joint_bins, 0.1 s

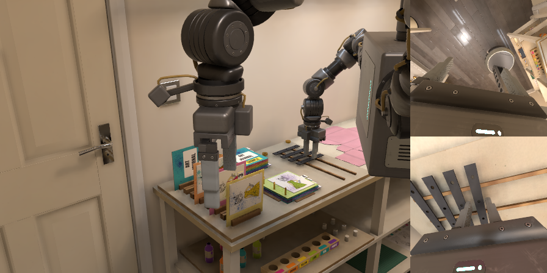R joints 31 90 -76 105 -46 -10 50, 256 -598 828, 0 0 -100, -77 64 0, 32. L joints -7 134 10 112 -71 39 126, 383 501 1247, 0 0 -100, 0 -100 0, 110. Torso joints 811. Base. Camera 258 1029 1521, 25 -90 -35, -97 -25 -4

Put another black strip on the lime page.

127 127 127 127 130 128 127 74 128 128 128 128 128 128 128 255 128 128 128 128
